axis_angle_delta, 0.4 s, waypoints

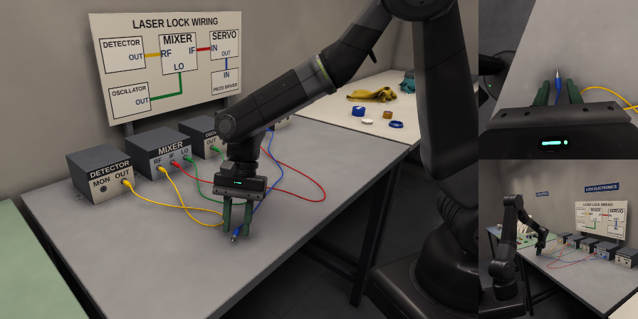R 304 399 19, -27 21 -94, 60 80 0, 34. Base. Camera -213 598 462, 83 -33 -44, -37 -93 0

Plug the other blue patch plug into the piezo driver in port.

position: 0.0 0.0 -0.2; rotation: 0.60 -0.77 -0.22 0.1; gripper: 0.0
base: 0.0 0.0 0.0
